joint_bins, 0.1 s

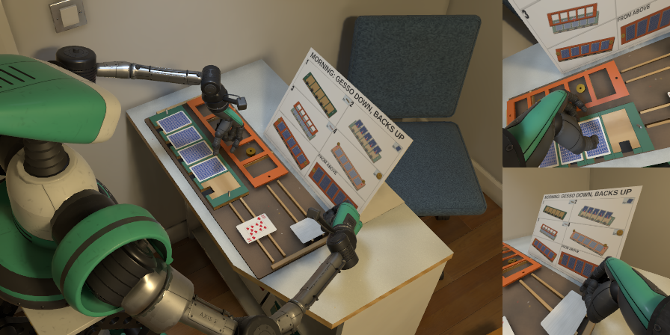R joints 36 37 -39 70 96 -33 -14, 607 -162 841, 7 64 -76, 96 15 22, 0, tips 21 44 80, 17 48 125, 6 44 74, -10 40 66, -23 39 59. L joints 72 41 -81 79 76 -70 47, 529 168 862, -47 -21 -86, -87 -6 49, 33, tips 15 -14 124, 15 -80 125, 7 -43 74, -10 -40 65, -21 -40 58. Torso joints 300. Base. Camera -155 -789 2099, 42 52 -74, 78 -62 1

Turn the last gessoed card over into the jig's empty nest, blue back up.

127 128 128 128 128 128 127 0 128 128 128 128 128 128 128 128 128 128 128 128 128 128 128 127 128 127 146 109 136 146 85 128 128 128 128 128 128 128 128 128 128 128 128 128 129 128 128 128 128 128
